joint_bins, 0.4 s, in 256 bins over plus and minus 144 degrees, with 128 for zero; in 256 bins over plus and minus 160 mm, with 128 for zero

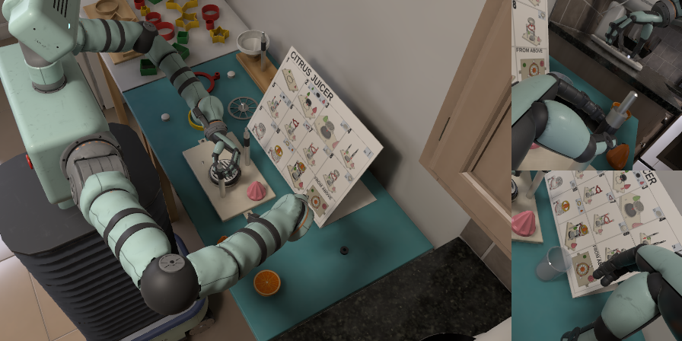R joints -11 106 -2 113 132 -40 -25, 391 -399 992, 0 1 -100, 76 65 0, 65, tips 12 0 104, 17 78 106, 4 78 105. L joints 61 28 -85 91 -11 22 138, 324 -145 927, -69 -69 -22, -71 70 0, 10, tips 13 -28 104, 17 -50 105, 4 -50 105. Torso joints 282. Base. Camera 33 -878 1999, 28 52 -81, 88 -48 -1

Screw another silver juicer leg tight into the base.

127 128 129 128 129 128 127 206 128 128 128 128 128 128 128 128 128 128 128 128 128 128 128 128 39 124 153 140 128 111 136 128 117 133 128 128 128 128
